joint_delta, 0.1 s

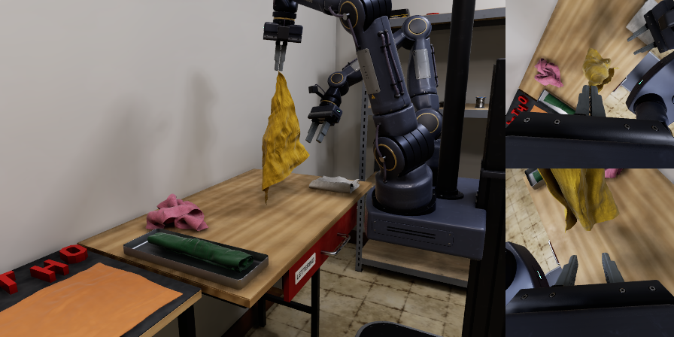R joints -7 13 13 119 17 35 -60, 386 -21 1009, 15 59 -79, 91 -39 -12, 41. L joints -31 18 1 62 -22 103 -33, 442 125 1247, 14 0 -99, -85 -51 -12, 2. Torso joints 488. Base. Camera -107 1166 1219, 52 -82 -24, -85 -53 -3

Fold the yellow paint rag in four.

R504500534537580439486500 L500500500500500500500501 B500500500
